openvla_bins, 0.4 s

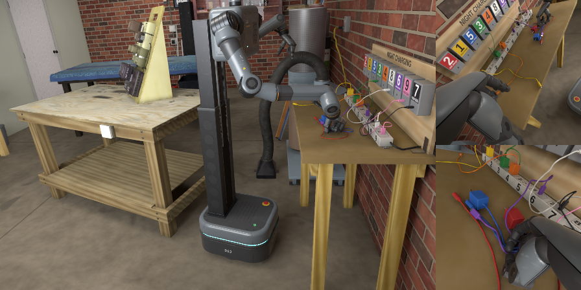R 542 -61 1517, -13 77 62, 87 -21 44, 0, tips 18 41 107, 25 59 108, 6 44 75, -13 40 67. L 444 -580 2035, -13 89 43, -72 -38 58, 71, tips 17 13 122, 29 -104 124, 6 -44 75, -13 -40 67. Base. Camera 1438, -8 -92 -39

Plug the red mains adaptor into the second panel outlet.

127 124 125 128 128 128 1 128 130 127 128 126 127 128 128 128 128 128 128 128 128 128 128 128 128 187 128 128 128 128 128 128 128 128 128 128 128 128 128 128 128
